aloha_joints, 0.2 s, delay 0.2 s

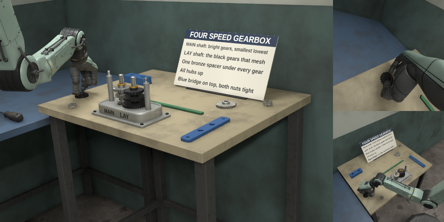R joints -28 10 91 8 -64 -2, 558 317 13, -6 10 -99, 86 52 0, 17, tips 22 31 129, 23 81 131, 8 53 89, -13 48 79. Torso joints 690. Base. Camera -426 -1104 494, 67 67 -32, 69 -72 -6
[-0.493, 0.177, 1.587, 0.141, -1.123, -0.027, 0.15, 0.022, 0.031, 0.129, 0.023, 0.081, 0.131, 0.008, 0.053, 0.089, -0.013, 0.048, 0.079, 0.690, 0.000, 0.000, 0.000]

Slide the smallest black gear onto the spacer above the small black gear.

[-0.495, 0.174, 1.559, 0.141, -1.089, -0.029, 0.15, 0.023, 0.030, 0.129, 0.023, 0.081, 0.131, 0.008, 0.053, 0.089, -0.013, 0.048, 0.079, 0.690, 0.000, 0.000, 0.000]
